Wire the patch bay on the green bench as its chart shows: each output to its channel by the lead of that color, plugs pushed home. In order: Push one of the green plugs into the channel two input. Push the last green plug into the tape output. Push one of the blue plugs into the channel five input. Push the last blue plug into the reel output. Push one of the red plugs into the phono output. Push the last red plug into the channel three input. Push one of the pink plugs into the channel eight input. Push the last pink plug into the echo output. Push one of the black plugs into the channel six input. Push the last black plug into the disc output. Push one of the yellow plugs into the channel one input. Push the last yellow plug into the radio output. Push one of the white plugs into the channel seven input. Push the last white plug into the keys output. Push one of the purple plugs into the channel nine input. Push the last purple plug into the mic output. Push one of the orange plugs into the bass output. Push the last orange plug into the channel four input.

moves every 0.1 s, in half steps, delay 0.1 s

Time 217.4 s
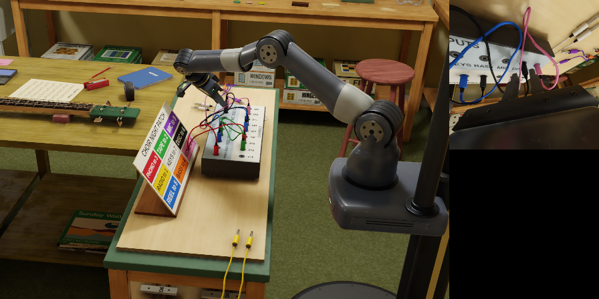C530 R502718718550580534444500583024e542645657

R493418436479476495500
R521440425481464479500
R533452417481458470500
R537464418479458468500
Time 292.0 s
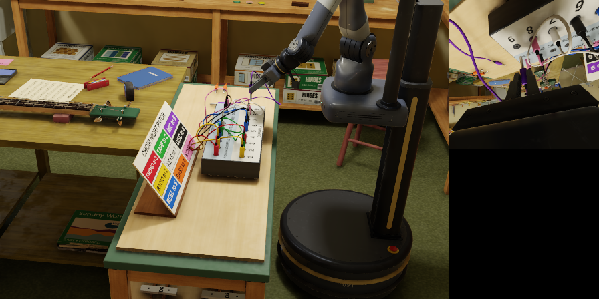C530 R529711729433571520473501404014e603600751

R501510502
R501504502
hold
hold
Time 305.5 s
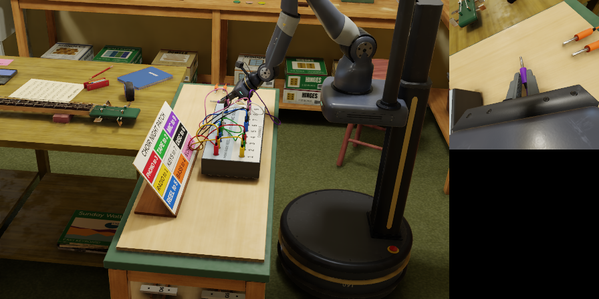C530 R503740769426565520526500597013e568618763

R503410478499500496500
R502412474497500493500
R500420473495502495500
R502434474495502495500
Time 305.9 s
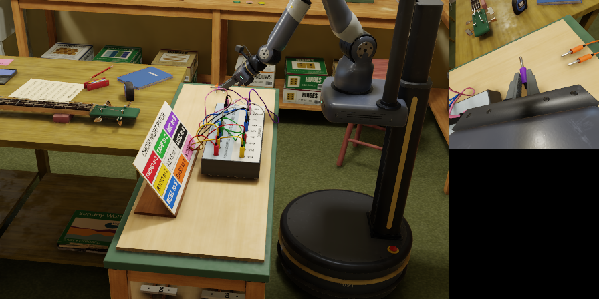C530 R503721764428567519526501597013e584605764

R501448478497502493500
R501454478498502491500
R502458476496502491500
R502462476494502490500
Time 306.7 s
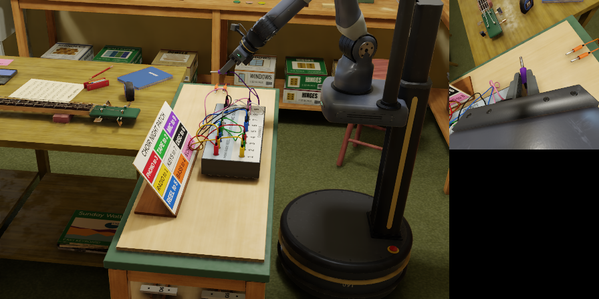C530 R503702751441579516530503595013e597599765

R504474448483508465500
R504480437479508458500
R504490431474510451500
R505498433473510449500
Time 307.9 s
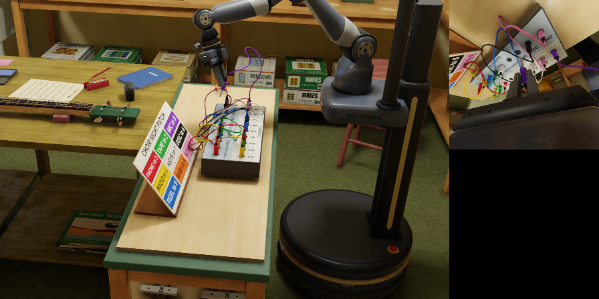C530 R505703716536589472555504584013e562627757

R504548484487506474500
R503538495494502488500
R502522499497502495500
R502512500
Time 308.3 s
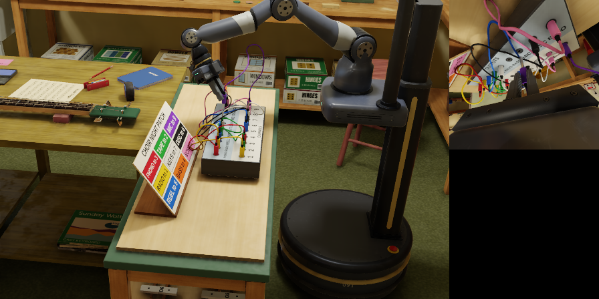C530 R505713712552576462558501581013e552642756

hold
hold
hold
hold
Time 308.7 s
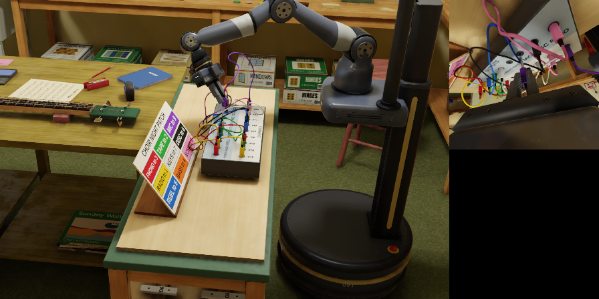C530 R505715712552576461559501581013e552642756

hold
hold
hold
R504496501
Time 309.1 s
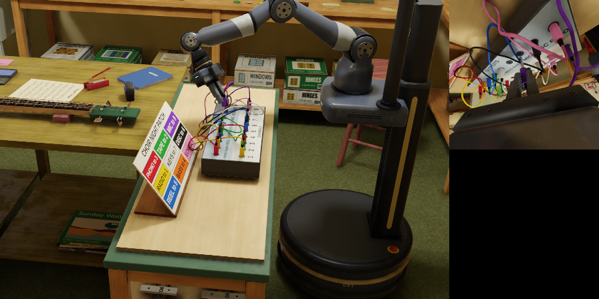C530 R505715712552576461559501581013e552642756

hold
hold
hold
hold
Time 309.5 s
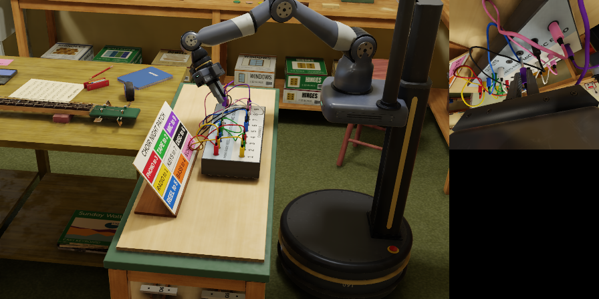C530 R506714712552576461559501581013e552642756

hold
hold
hold
hold
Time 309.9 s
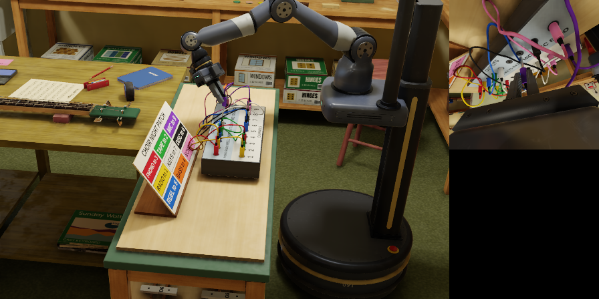C530 R506714712552576461559501581013e552642756

R502504499
R503508495
R503508486499500498500
R505506479
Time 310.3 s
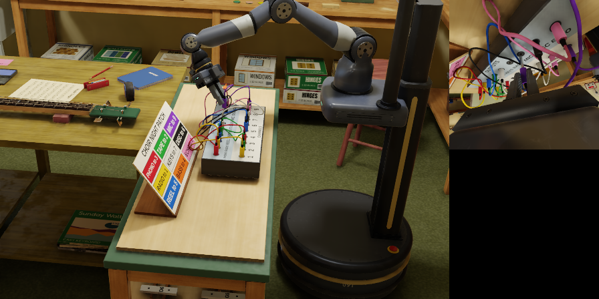C530 R506716710552576461559501581013e552643755

R504504472
R503500470498500500500
R503500470
R502498472
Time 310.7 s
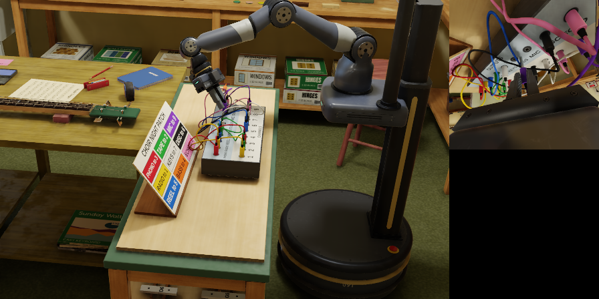C530 R506717703553575460559501581013e551646752

R503498478
R501498488
R502498500
R503498513
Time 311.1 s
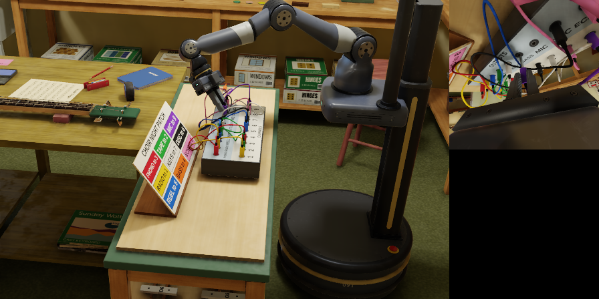C530 R506717700553575460559501581013e551647751

R502496525
R502496535
R503498540
R504498536
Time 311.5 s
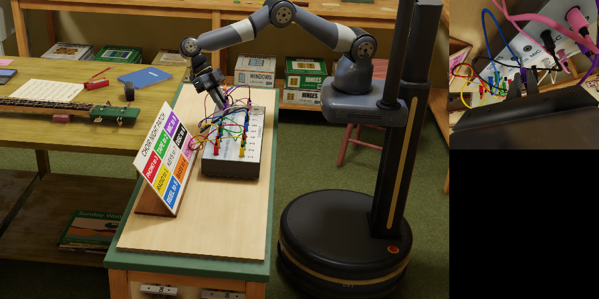C530 R506717707553575460559501581013e551644754

R504498528
R502498519
R502498511
hold
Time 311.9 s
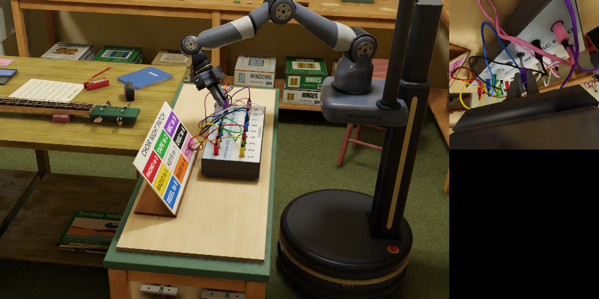C530 R506717711553575460559501581013e552643756

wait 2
R501498502
R501498504
R501498504502500500500
hold
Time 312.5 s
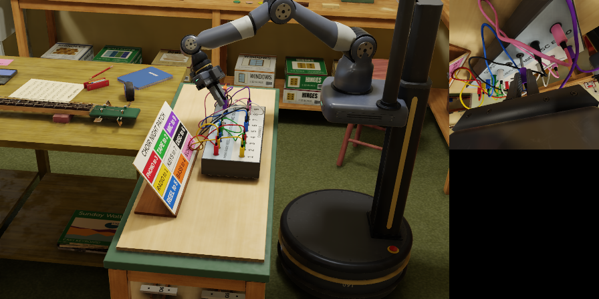C530 R506717711553575461559501581013e551643756

R503500503
R503502503
R501504502
R502506500
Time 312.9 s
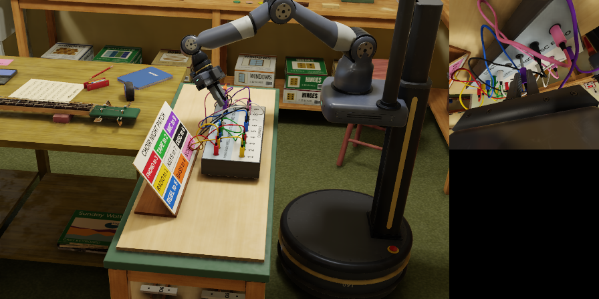C530 R506717711553575461559500581013e551643756

R502508500
R501510502
hold
R503506505
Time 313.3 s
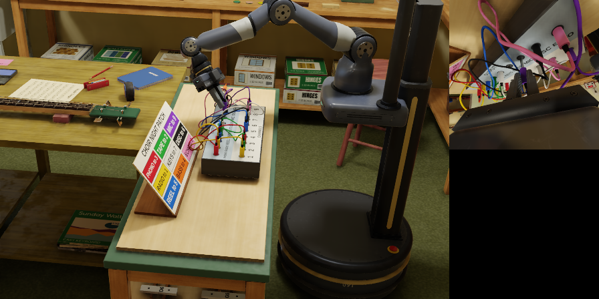C530 R506719711553575460559501581013e551644756

hold
hold
R503506503
R501514502
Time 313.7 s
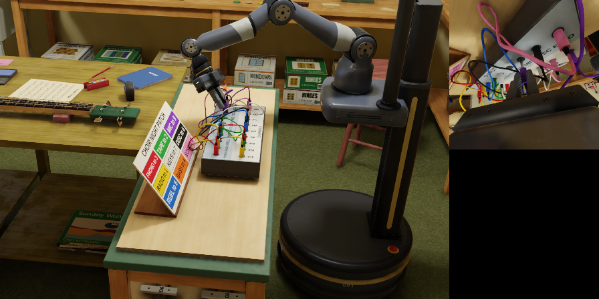C530 R506720711553575460559501581013e551644756

R501520502
R503522503
R503528503
R503530503
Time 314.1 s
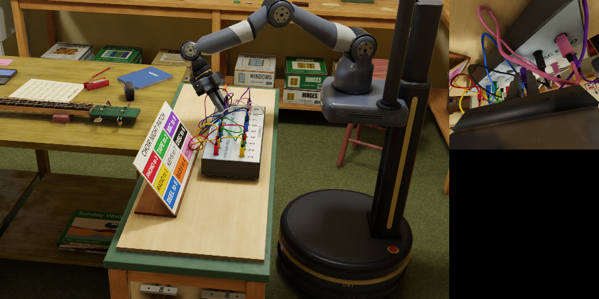C530 R506723711553575460559501581013e550646756

R503534503
R501536502
R501532502
R503528505
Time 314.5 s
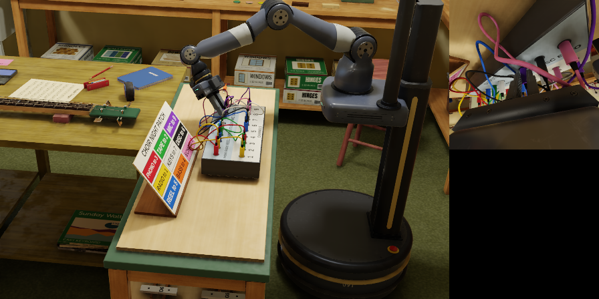C530 R506726711554574460559501581013e549649756

R503526505
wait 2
R501518502
R501510504
R503502505
R503496505
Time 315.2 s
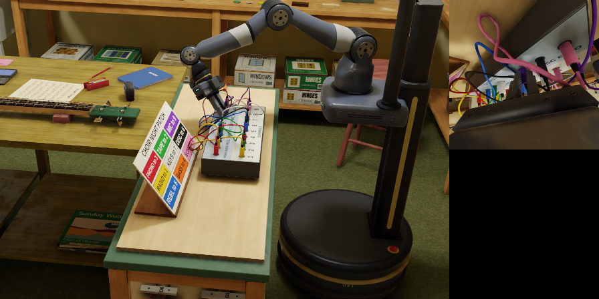C530 R506726711554574460559501581013e549648756

hold
R501494504
hold
hold
R501496504500500500511
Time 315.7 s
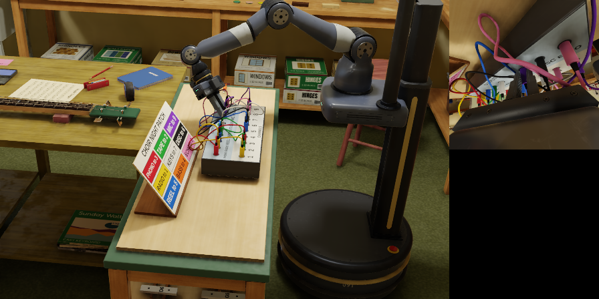C530 R506726711553575460559501581013e550647756

R501498504
hold
hold
hold
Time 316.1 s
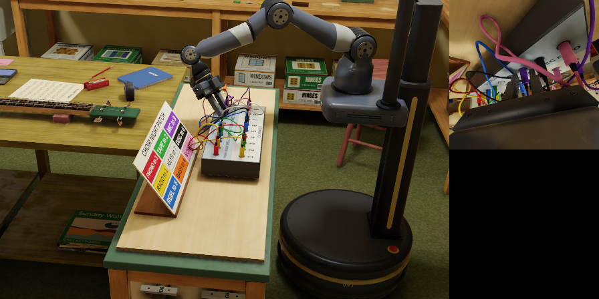C530 R506726711553575460559501581024e549647756

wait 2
R496488507
R489476512502500500500
R476454523506500508500
R464436531512500517500
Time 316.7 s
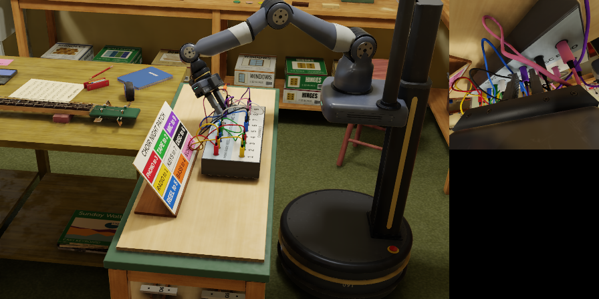C530 R504723713553576462559500581024e550646757

R462426532522500530500
R464426533529504535500
R476436540523522516500
R489446549515544495500
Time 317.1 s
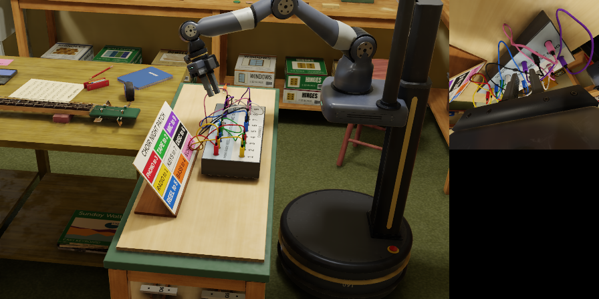C530 R497709719537589473560500580024e554637757

R496462551512554484500
R504472546510556482500
R506482546509556479500
R508484547509554479500
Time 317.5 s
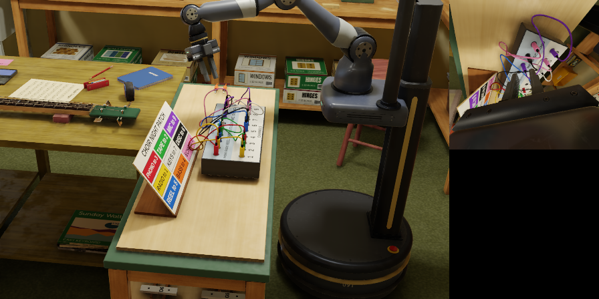C530 R495700730533589469587484547024e557631765

R509488549509554479500
R509488549509554479500
R509490549509554479500
R511490552509552478500
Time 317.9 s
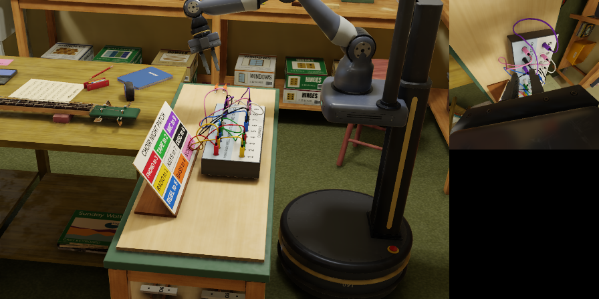C530 R496698740533586461594467507024e559626772

R512492554510554476500
R510494556508554475500
R510494556507552477500
R511496560508552475500
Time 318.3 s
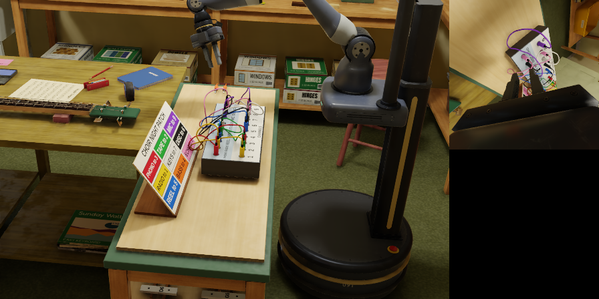C530 R498696752531583453582452468024e561624780

R513496560508552475500
R512498562506554473500
R512500562506552473500
R510504562506550473500
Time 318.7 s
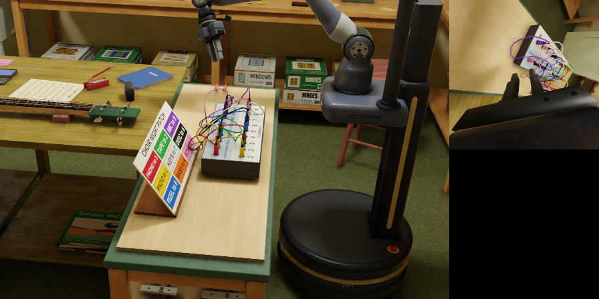C530 R500696765527580446552441438024e564622788

R510506562506552473500
R512506562504552472500
R513508560503550470500
R511514560503550470500
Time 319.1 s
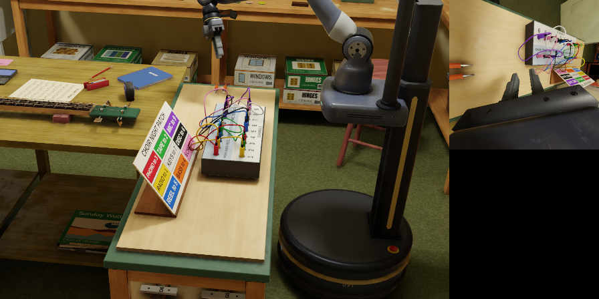C530 R501697779522577440511437423024e565622796

R511518558503550470500
R511520558503550470500
R510524556501548469500
R510528554501548469500
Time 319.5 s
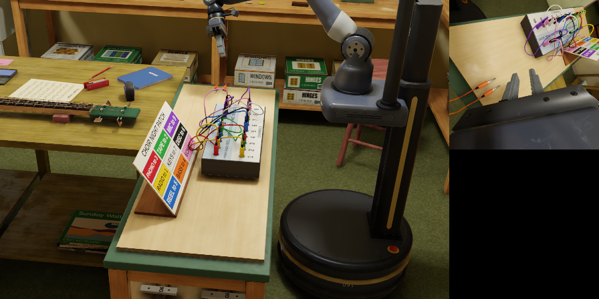C530 R503702792515574434467441426024e566624804

R511530552499548467500
R509534549499548467500
R510538547499548469500
R510540545497548469500
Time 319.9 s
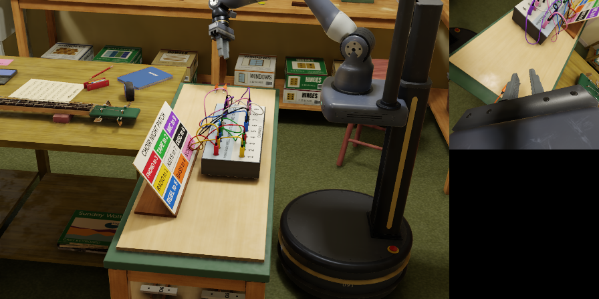C530 R505709803508571430429455446024e566628812

R508544543496548466500
R507548541496548466500
R507550539495546468500
R508554535495546468500
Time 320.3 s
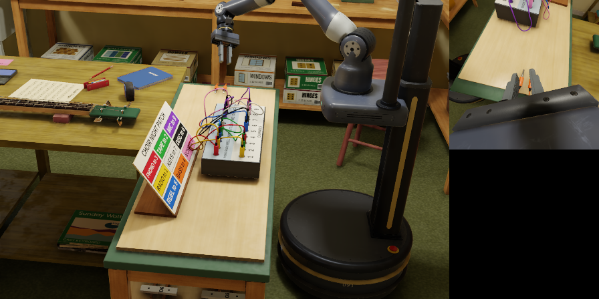C530 R506720812500567426406475478024e566634820

R506552526495540470500
R506552518494534474500
R506546508496526481500
R504536499498516489500
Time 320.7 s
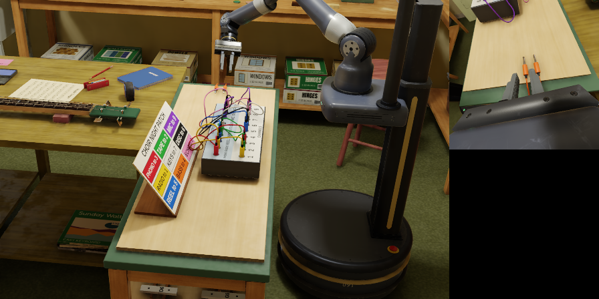C530 R507731818493564424400496506024e565640825

R503522497499508496500
R503512497499504498500
hold
hold
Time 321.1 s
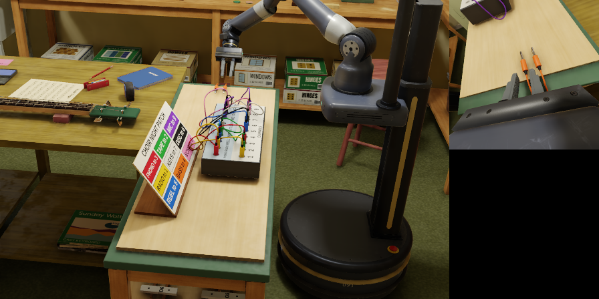C530 R507736817491564424401500513024e565642826

hold
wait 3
R500498498
R501498496
hold
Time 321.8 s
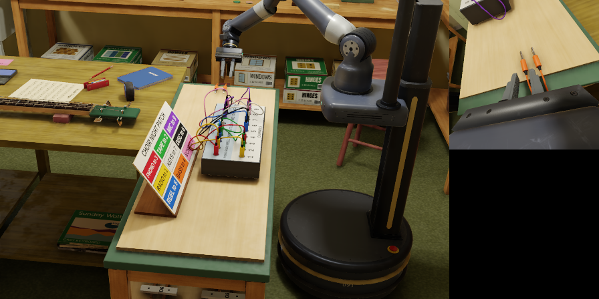C530 R507736817491564424401500512024e565642825

hold
hold
R500502490
R499504477502498500500
R496510462502496500500
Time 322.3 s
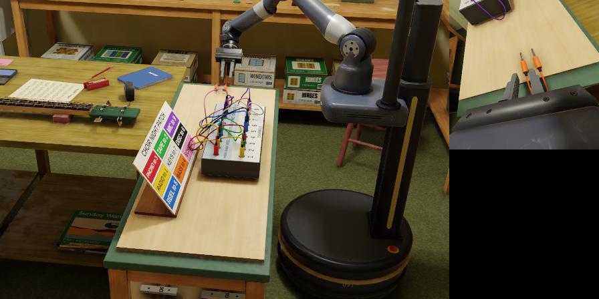C530 R507736815491564424401500512024e564641824

R496516454
R497524460500498500500
R499526471
R500524484
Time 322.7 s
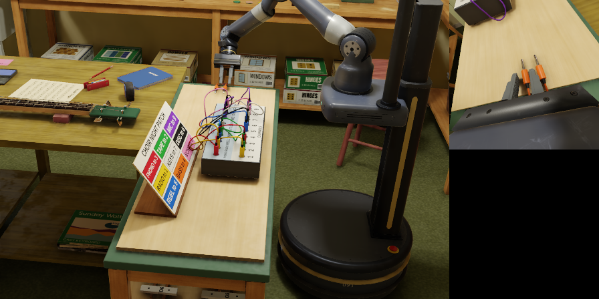C530 R506741806492564424401500510024e561643821

R500518492
R501510496
R502504499
R502504500500500500476
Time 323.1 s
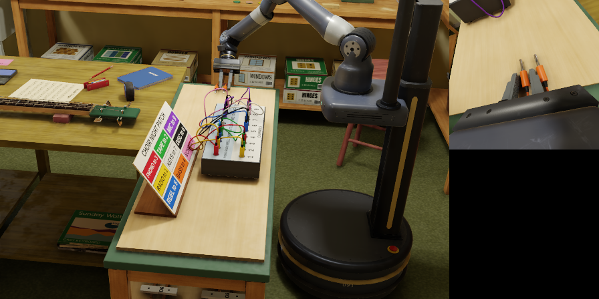C530 R506744805492564424401500510024e560644821

hold
hold
hold
hold
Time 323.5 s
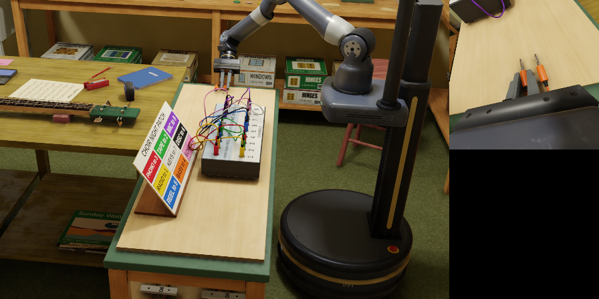C530 R506744805492564424401500510014e560644821

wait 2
R500490498
R501474496
R501442488504498501500
R501418478503496503500
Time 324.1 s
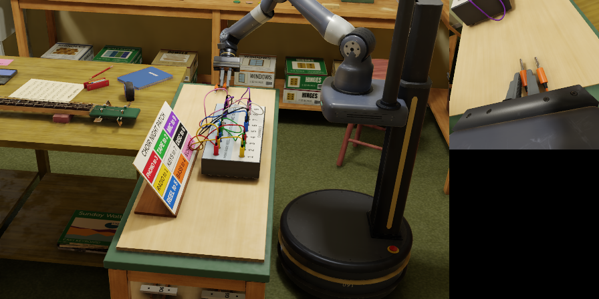C530 R506738804492565424400500510013e562639819

R499404459505496503500
R499400442507494504500
R497398425511492507500
R497408417513492507500
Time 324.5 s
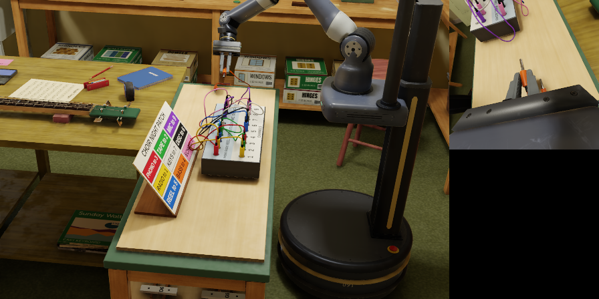C530 R505717792493569428400496505013e569623807

R495416408513492507500
R495426406512490509500
R494430402514490509500
R493432396516490510500
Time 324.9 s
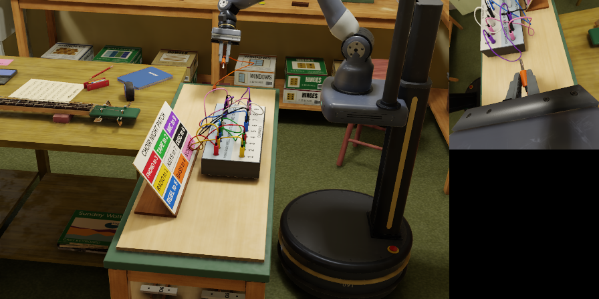C530 R504702775494575435400490499013e575613796

R494436394518488510500
R493442396518488510500
R492446391520488511500
R495448390520486513500
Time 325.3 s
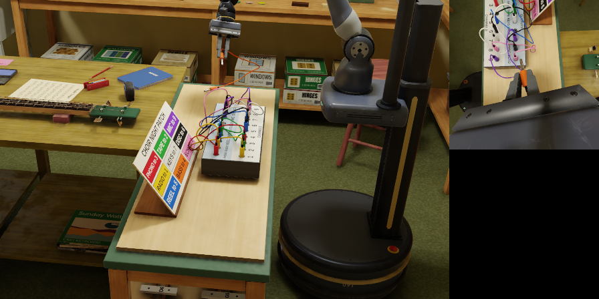C530 R502688748493585447402483486013e584604778

R494450392522484513500
R495454390524484514500
R493458388527482517500
R495460388530480519500
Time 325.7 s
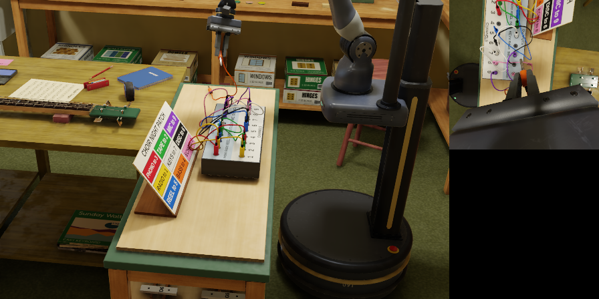C530 R501678724489592462407477471013e587604767

R498470393538476521500
R500482403544472525500
R501498424545470527500
R504512448545470527500
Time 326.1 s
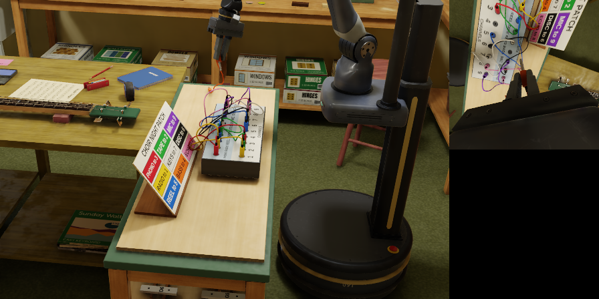C530 R501675703477597489420475445013e587607752

R507526469545470527500
R512538484546470525500
R515552497546472525500
R516570504546472525500
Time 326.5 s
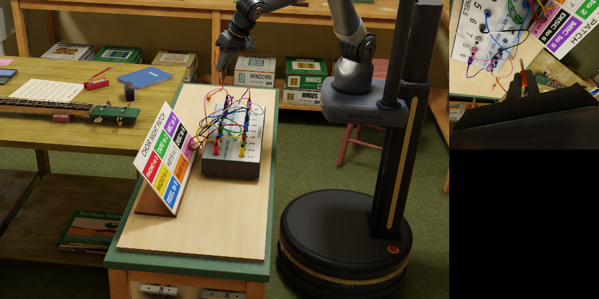C530 R502683698458590515439484422013e590609743

R514590509540474524500
R514604511534478520500
R512600511522484511500
R507588506511492507500
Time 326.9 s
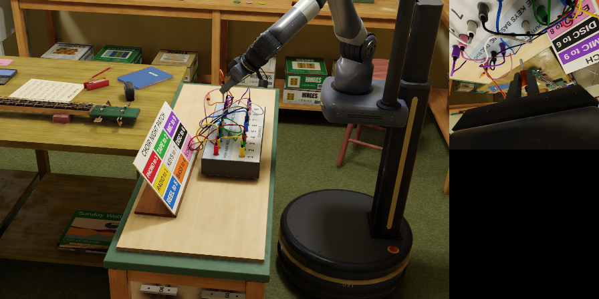C530 R505705700443577528455498411013e589614735

R503568505505496503500
R503548503
R503524503
R501512502500500500500
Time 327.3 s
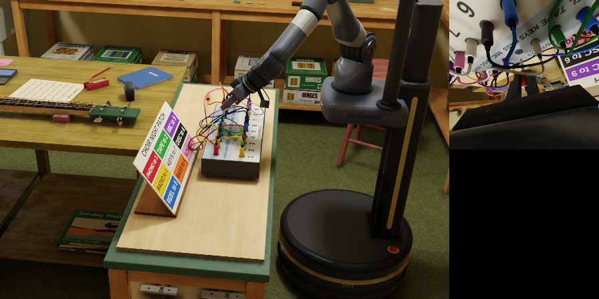C530 R505716700441575529456500410013e586618731

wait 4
R501498502
hold
hold
hold
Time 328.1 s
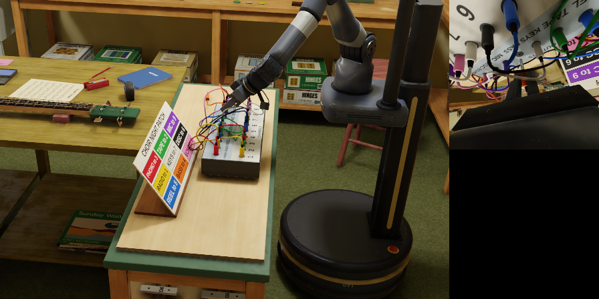C530 R505717700441575529456500410013e585619731

R501498502
R501498504
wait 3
R501502502
R501506502
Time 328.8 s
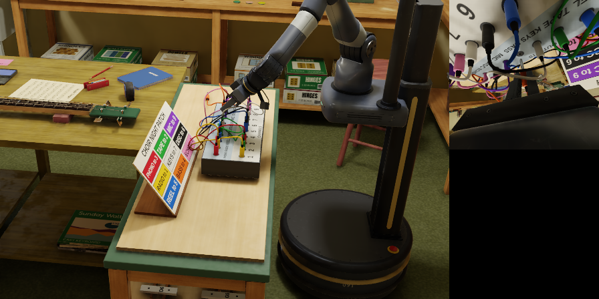C530 R505717701441575529456500410013e585619731

R503508503
R501508502
R501506502498500501500
R501506502
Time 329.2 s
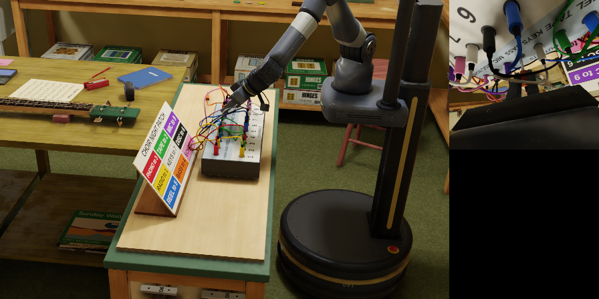C530 R505719701441575529456500410013e585619731

R501506502
R502508500
R502508500
R501508502
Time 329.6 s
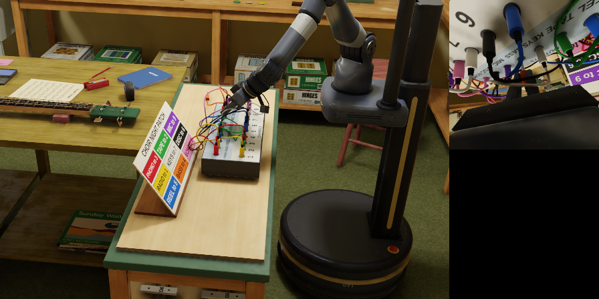C530 R505720701440575528456499410013e584620730

hold
hold
hold
R501504502
